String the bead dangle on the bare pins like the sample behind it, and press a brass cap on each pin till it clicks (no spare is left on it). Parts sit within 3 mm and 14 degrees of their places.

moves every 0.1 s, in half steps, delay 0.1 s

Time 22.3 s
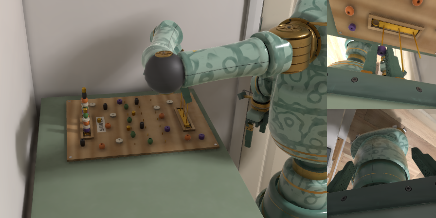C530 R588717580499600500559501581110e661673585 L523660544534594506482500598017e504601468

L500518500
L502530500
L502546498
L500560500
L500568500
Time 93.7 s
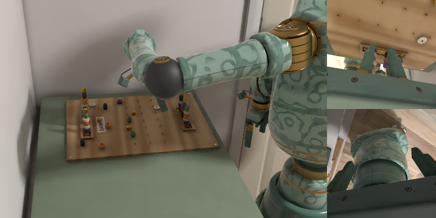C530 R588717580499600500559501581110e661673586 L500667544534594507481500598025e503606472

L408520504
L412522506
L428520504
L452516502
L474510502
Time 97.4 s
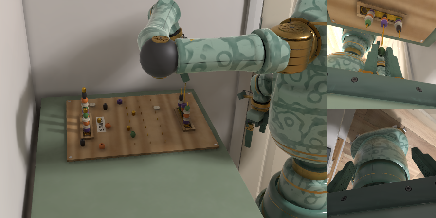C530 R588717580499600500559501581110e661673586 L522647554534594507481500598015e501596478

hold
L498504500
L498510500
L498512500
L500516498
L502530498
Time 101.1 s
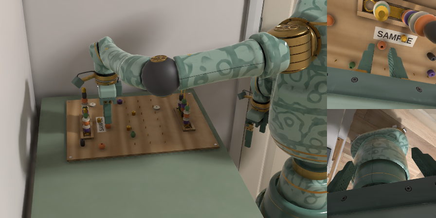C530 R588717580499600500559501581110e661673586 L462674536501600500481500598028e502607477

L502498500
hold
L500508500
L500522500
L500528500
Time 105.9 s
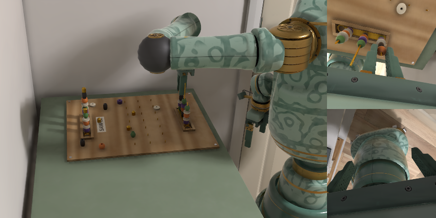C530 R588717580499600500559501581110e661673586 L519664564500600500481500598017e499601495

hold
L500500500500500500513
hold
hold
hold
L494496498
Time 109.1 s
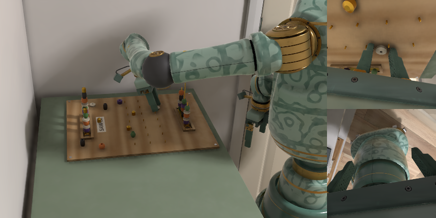C530 R588717580499600500559501581110e661673586 L500680567534594495516499599030e501615502

hold
hold
L502498500
L502486500
L502470498
L508448492500494500500
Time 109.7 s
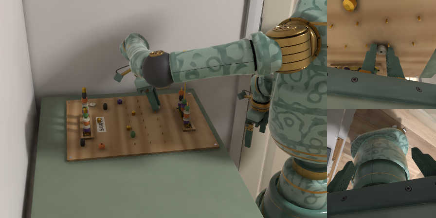C530 R588717580499600500559501581110e661673586 L500678567534594495516499599020e501613501

L516428486500486500500
L526420478500478500500
L536418470500474500500
L546424464500472498500
L552430464498472498500
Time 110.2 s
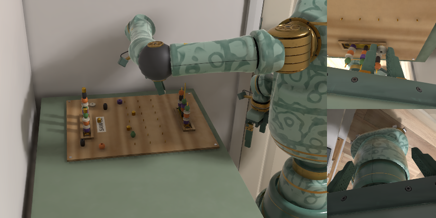C530 R588717580499600500559501581110e661673586 L506659562533594502499499600020e499602488

L558438464498476498500
L560448468500482498500
L550470480500488498500
L536488492
L520498498
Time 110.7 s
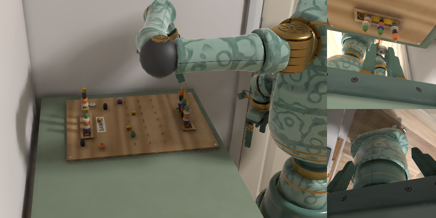C530 R588717580499600500559501581110e661673586 L520647554533594507482499598020e501596478

hold
hold
hold
L500504500
L500510500
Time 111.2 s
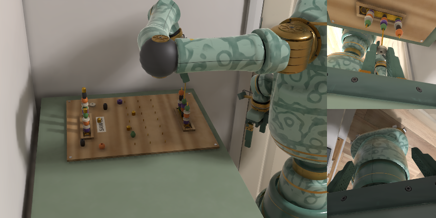C530 R588717580499600500559501581110e661673586 L521647554533594507482500598020e501596478

L500514498
L500516498
L502524500
L502534500
L500544500
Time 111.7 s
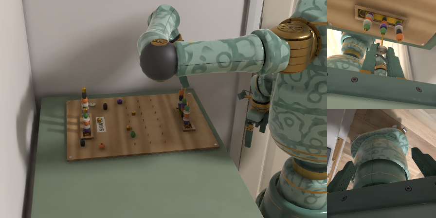C530 R588717580499600500559501581110e661673586 L521653554534594507482500598020e501599478

L500548500
L500538500
L500524498
L500510500
L502504500
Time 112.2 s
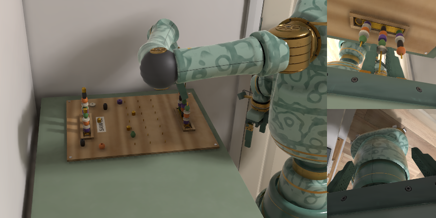C530 R588717580499600500559501581110e661673586 L521662554534594507482500598020e501603478

hold
hold
L500498500500500500510
L500498500500500500508
hold
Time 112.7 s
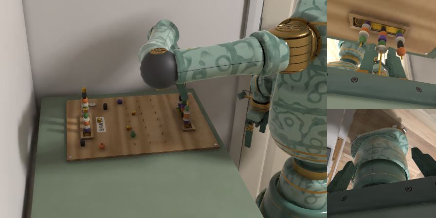C530 R588717580499600500559501581110e661673586 L521662554533594507482500598028e501604478

hold
L498498498
L486494496
L468490490
L446496470
L426504450
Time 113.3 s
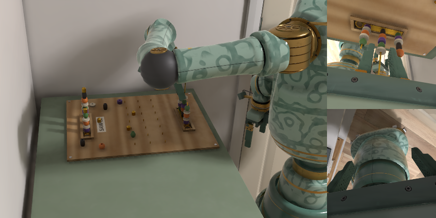C530 R588717580499600500559501581110e661673586 L516661552533594507482499598028e502603475

L420510438
L418514434
L418516434
L418516434
L418518432
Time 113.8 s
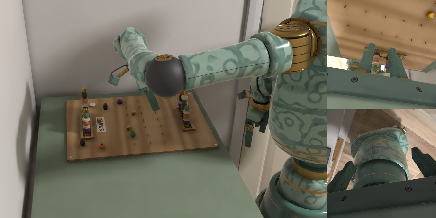C530 R588717580499600500559501581110e661673586 L494664536534594507482499598028e505603466

L418518432
L420520434
L420520434
L420520434
L426522440
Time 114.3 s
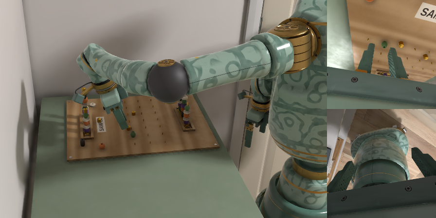C530 R588717580499600500559501581110e661673586 L472669518534594507482499598028e505605465

L444520454
L466514472
L484508486
hold
hold
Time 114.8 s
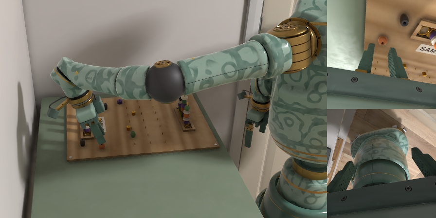C530 R588717580499600500559501581110e661673586 L461673509534594507482499598028e504607469

hold
L500514500
L500530502
L500534502
L500526500
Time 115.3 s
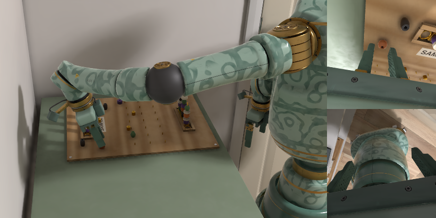C530 R588717580499600500559501581110e661673586 L461678509534594507482499598028e504609470

L500512500
L502502500
hold
hold
L500500500500500500472
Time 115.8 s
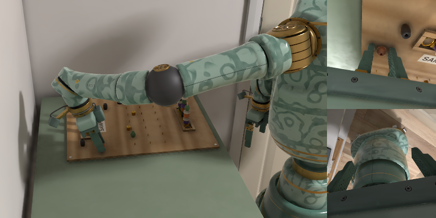C530 R588717580499600500559501581110e661673586 L461680509533594507482499598028e504610471

hold
hold
hold
L502496500
L504484502
L508470504
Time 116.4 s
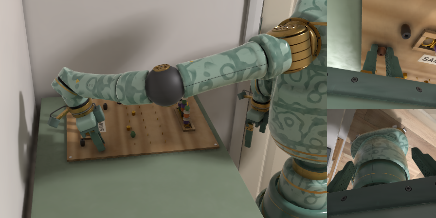C530 R588717580499600500559501581110e661673586 L461680509533594507482499598017e504610470

L532458520
L558452536
L572452548
L574452556
L576454560
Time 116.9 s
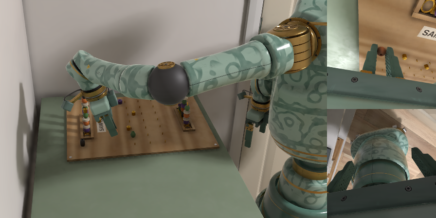C530 R588717580499600500559501581110e661673586 L474668517533594507482499598017e506604463

L576456560
L576458562
L576460564
L574460564
L574460562
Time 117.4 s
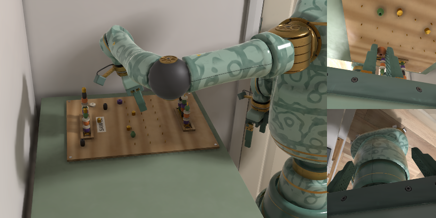C530 R588717580499600500559501581110e661673586 L494657533533594507482499598017e505601465

L578462562
L578464562
L576468560
L572474556
L556484540
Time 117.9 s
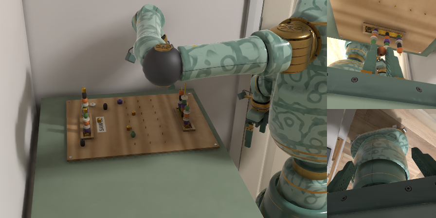C530 R588717580499600500559501581110e661673585 L514648550533594506482500598017e501597475

L538494524
L518498510
hold
hold
L502504500
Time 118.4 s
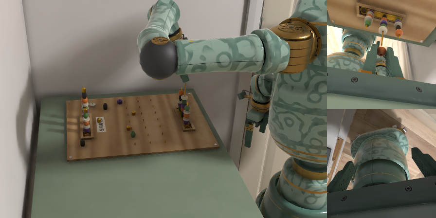C530 R588717580499600500559501581110e661673586 L521647554533594507482500598017e501597478

L502510500
L502514500
L500516500
L500522500
L500528500
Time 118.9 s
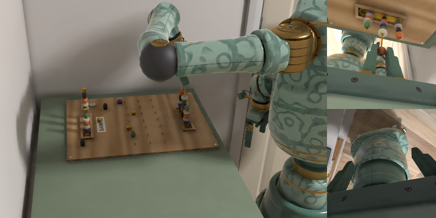C530 R588717580499600500559501581110e661673586 L521651554534594507482500598017e501599478

L500534500500498500500
L500538500
L500532500
L500520500
L502510500
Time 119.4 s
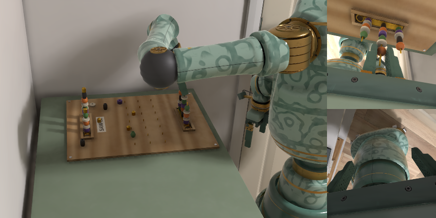C530 R588717580499600500559501581110e661673586 L521659554534594507481500598017e501603478

hold
hold
hold
L500498500500500500510
L500498500500500500509
hold
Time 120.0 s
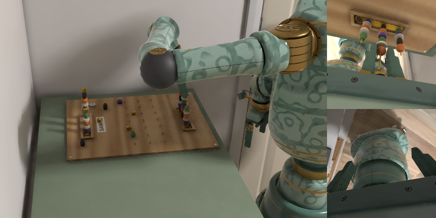C530 R588717580499600500559501581110e661673586 L521660554534594507481500598027e501603478

hold
L492496498
L476492496
L450494498500500502500
L422504506498500504500
L402514512498500506500
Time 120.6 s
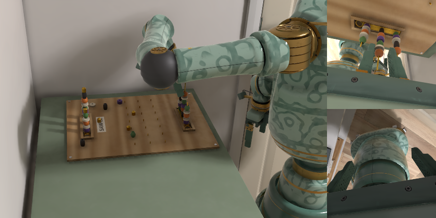C530 R588717580499600500559501581110e661673586 L513659554533594507481500598026e501603479

L396522516498500510500
L396526518498500514500
L394526520498500516500
L394528520498500516500
L394528520496500516500
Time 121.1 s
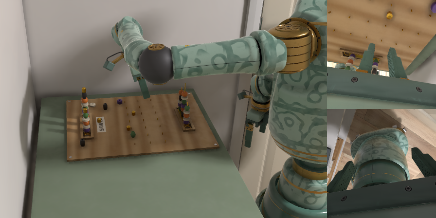C530 R588717580499600500559501581110e661673586 L485665559524597505481500598026e499605491

L396530520496500516500
L398532520498500516500
L414530518500500512500
L440522512500500508500
L466514506
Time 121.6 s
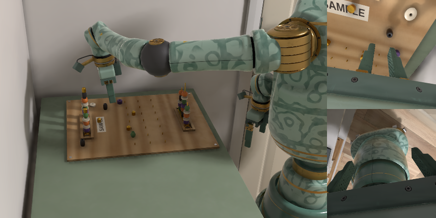C530 R588717580499600500559500581110e661673586 L460673564514599503481500598026e501609510

L486506502
L498502502500500504500
hold
hold
L500498500
